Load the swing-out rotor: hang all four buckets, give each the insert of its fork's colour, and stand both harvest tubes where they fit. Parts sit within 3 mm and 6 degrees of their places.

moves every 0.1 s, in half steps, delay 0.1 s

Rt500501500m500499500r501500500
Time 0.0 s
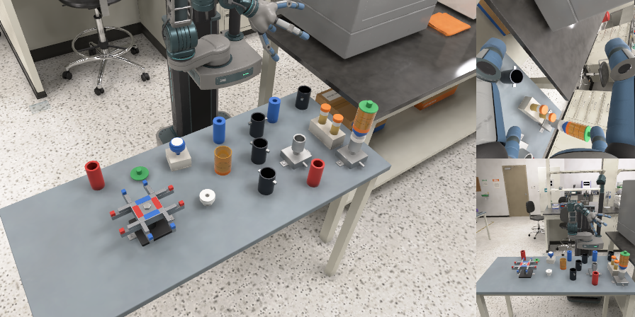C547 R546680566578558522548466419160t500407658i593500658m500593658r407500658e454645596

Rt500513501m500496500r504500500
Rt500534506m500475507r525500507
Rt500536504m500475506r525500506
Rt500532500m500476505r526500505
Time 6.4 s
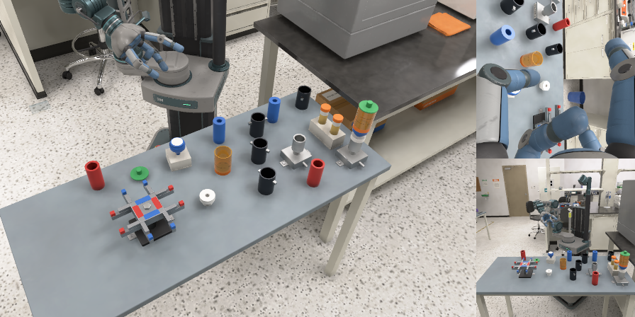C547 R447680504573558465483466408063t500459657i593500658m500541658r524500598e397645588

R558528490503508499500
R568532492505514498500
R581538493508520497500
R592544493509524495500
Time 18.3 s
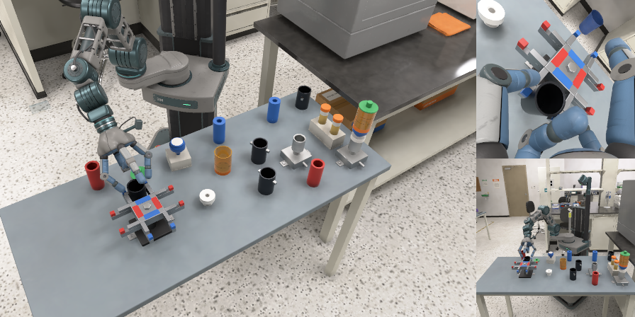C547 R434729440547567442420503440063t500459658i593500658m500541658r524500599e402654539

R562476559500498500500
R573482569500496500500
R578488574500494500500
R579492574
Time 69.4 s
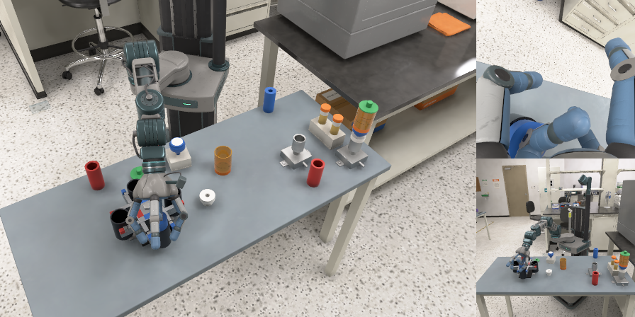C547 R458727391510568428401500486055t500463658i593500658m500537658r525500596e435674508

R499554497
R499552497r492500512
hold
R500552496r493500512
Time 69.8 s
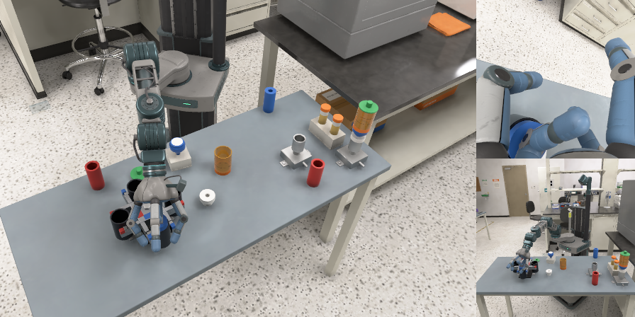C547 R458730392510568427401500486055t500463658i593500658m500537658r525500596e435674507

hold
Rr493500512
Rr493500511
R500534496
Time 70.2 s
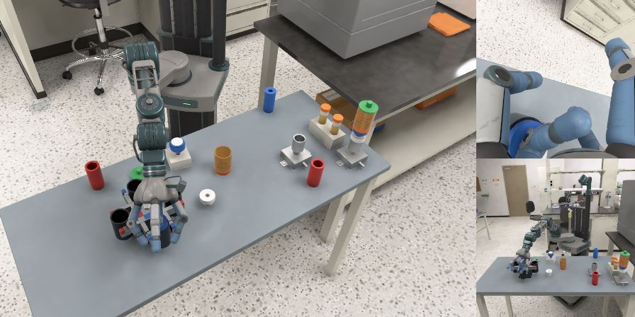C547 R458730392510569428401500486055t500463658i593500658m500537658r526500595e435675507

R501508498r493500510
R500484500
R500464500r492500510
R512454507r495500505
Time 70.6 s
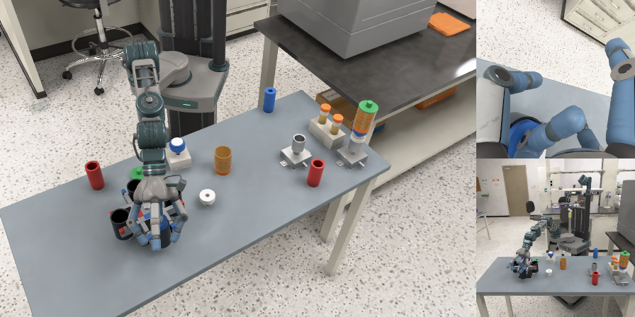C547 R458728392510569428401500486055t500463658i593500658m500537658r521500603e435674508

R532458522496498500500r502500497
R557468539497494501500r505500494
R573476552498490499500r505500494
R581484560498486499500r503500496
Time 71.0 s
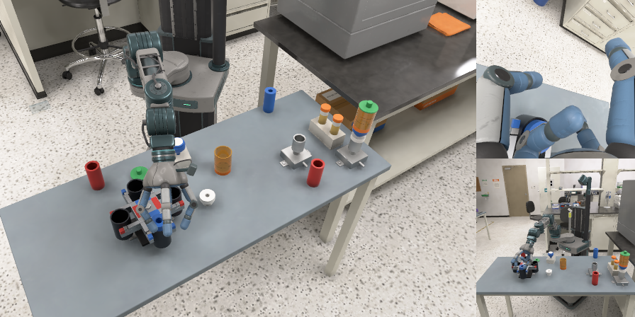C547 R466720398512567427401500483055t500463658i593500658m500537658r521500602e437668513

R585490561500486500500
R585494561500484500500
R587494560500482500500
R585496561500480500500e512492529
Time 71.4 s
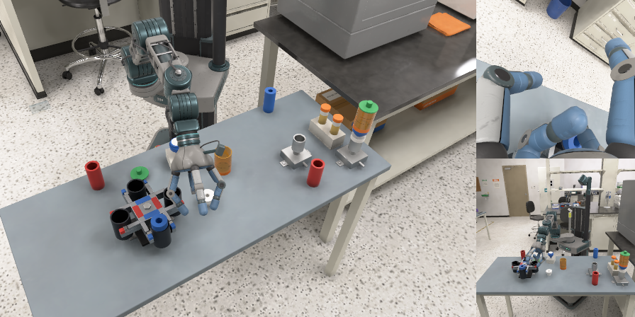C547 R484718411521566428404500473055t500463658i593500658m500537658r523500599e440663521

R587498562501480498500
R585498561501480498500
R586498560500478500500
R587500562500476500500
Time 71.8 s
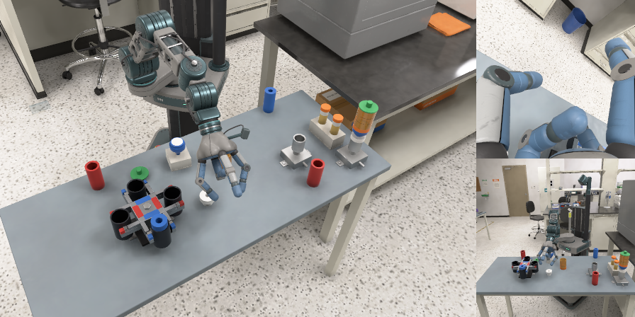C547 R503717424531566431409500459055t500463658i593500658m500537658r523500599e443660527

R585502561500476500500
R585500561498478499500
R586502560500478500500
R586502560501478498500
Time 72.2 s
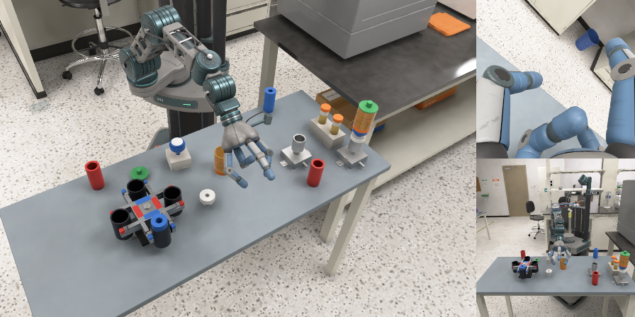C547 R521717437542565437417500444055t500463658i593500658m500537658r523500599e447659531

R585504561501478498500
R587506562498478499500
R585506561498480499500
R585508561500480500500
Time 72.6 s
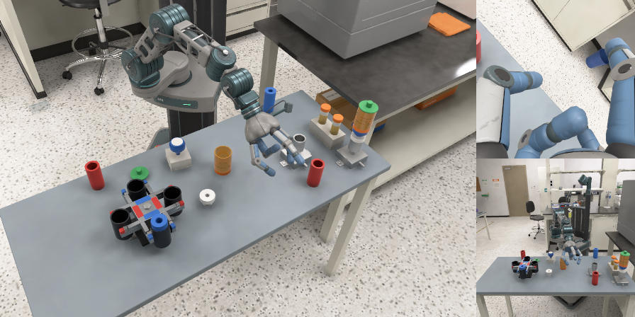C547 R540718450552565444427500432055t500463658i593500658m500537658r523500599e453659533

R586510560500482500500
R584514559500484500500
R580516557500486500500
R570520551499488497500
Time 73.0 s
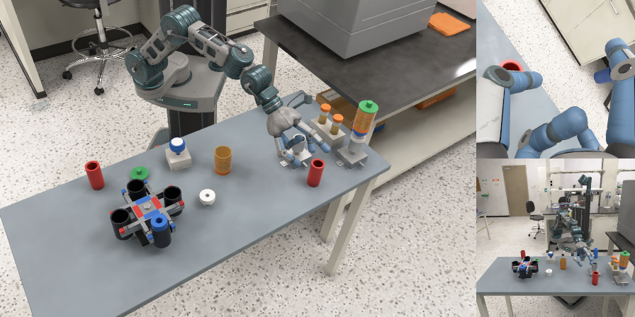C547 R558721463558565451436500423055t500463658i593500658m500537658r523500599e461660534

R558526542499490497500e533522503
R542528530500494500500
R525530519
R513524510
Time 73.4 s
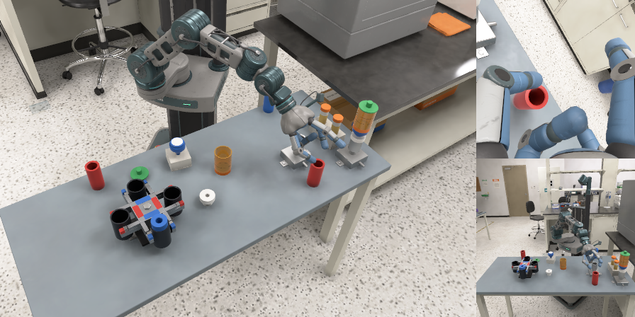C547 R569726471561565455441500420055t500463658i593500658m500537658r523500599e469664535

hold
R500502500
hold
hold
R498516499
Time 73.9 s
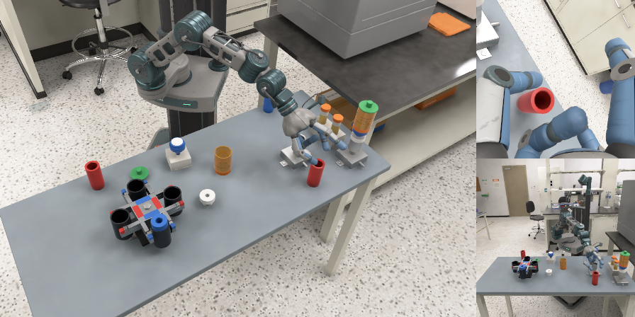C547 R570728472561565455441500420055t500463658i593500658m500537658r523500599e470665535

R498532499
R500542500
R500540500
R500534500
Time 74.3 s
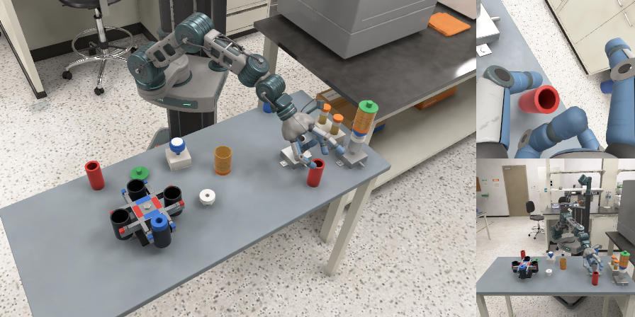C547 R570734472561565455441500420055t500463658i593500658m500537658r523500599e471667535

R500526500
R500514500
hold
hold
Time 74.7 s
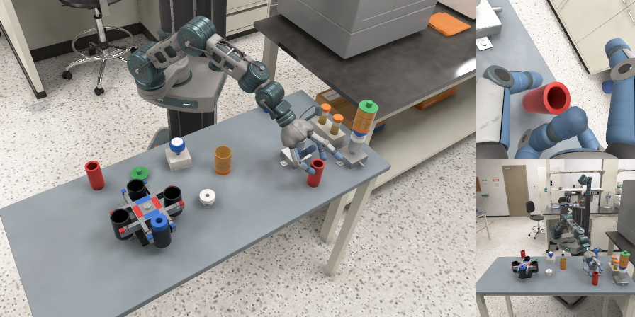C547 R570740472561565455441500419055t500463658i593500658m500537658r523500599e473669534

Rt500508500m500491500
hold
Rm500493500
hold
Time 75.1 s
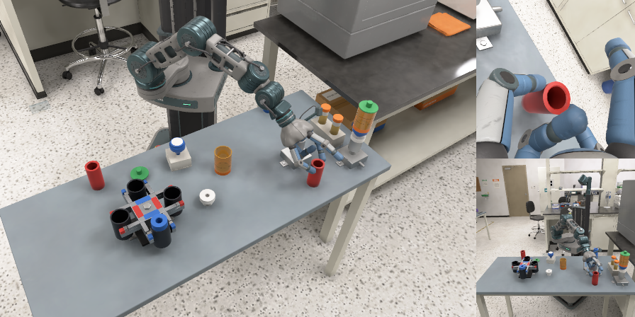C547 R570740471561565455441500420041t500470658i593500658m500530658r523500599e473669534

Rt500503500m500497500
Rt500504499m500496499
Rt500505499m500494498
Rt500506498m500493497
Rt500506497m500492496
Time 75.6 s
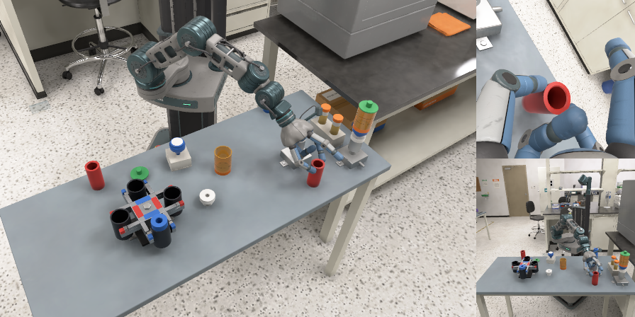C547 R570739471561565455441500419039t500472658i593500658m500530658r523500599e473669534

Rm500491496
hold
hold
R500482500
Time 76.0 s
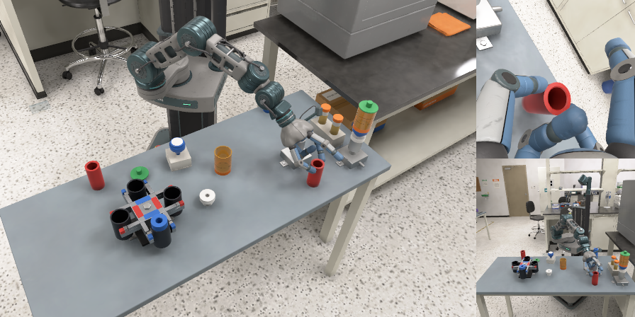C547 R570740471561565455441500420039t500472657i593500658m500530658r523500599e473669534

R499462502
R496442500
R488432497
R476420490500504500500
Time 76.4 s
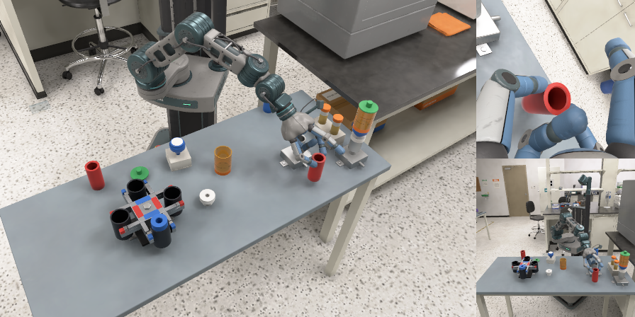C547 R570731471562564455441500420039t500472657i593500658m500530658r523500599e471666535

R460414486500506500500
R441418480500508500500
R425430473500510500500
R411444469500510500500
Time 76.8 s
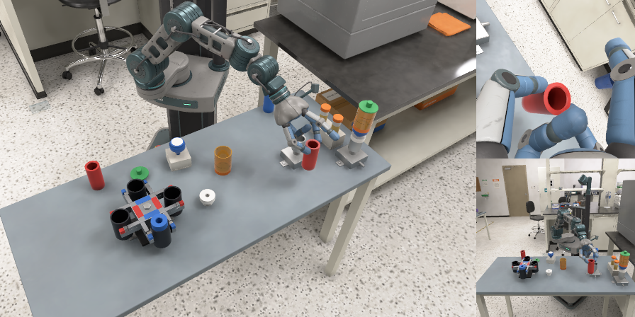C547 R560714468559564452437500422039t500472657i593500658m500530658r523500599e463659537

R407456468500510500500
R403468468500512500500
R402476465500512500500
R400484465500512500500
